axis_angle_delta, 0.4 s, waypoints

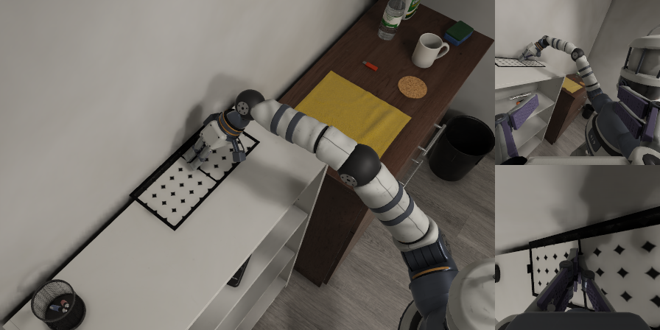R 535 -509 21, 58 5 -81, -67 -53 -52, 0. L 322 102 168, -33 -94 -7, -89 28 37, 120. Camera 525 160 1051, -10 -53 -84, -99 12 4

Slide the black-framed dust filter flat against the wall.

right position: -1.6 -0.4 4.7; rotation: -0.39 -0.08 -0.92 0.5; gripper: 4.0
left position: 0.1 -0.1 0.0
